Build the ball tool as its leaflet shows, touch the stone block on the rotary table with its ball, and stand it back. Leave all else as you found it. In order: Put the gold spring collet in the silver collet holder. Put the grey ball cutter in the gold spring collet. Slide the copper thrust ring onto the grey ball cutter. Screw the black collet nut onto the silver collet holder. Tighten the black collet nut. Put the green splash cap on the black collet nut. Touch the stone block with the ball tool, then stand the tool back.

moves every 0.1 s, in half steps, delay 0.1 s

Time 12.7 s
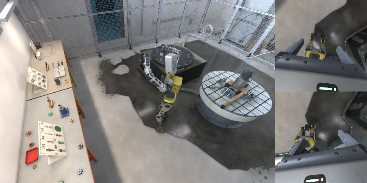C547 R580775679500600500528500596110e648752695 L521776614500600500528500596110e536754551

B576503550
B576503551
B577504551
B577504550
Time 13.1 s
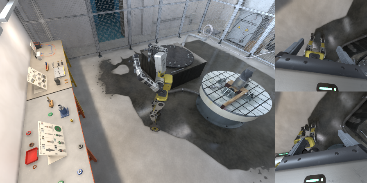C547 R540775679500600500515500599110e598752705 L490776607500600500515500599110e509754546

B577503550
B576503550
B575504550
B575504549
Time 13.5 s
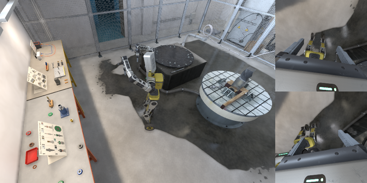C547 R489775672500600500498500600110e548752708 L451776592500600500498500600110e484754536

B574503549
B573503548
B571503547
L502500499 B570503546
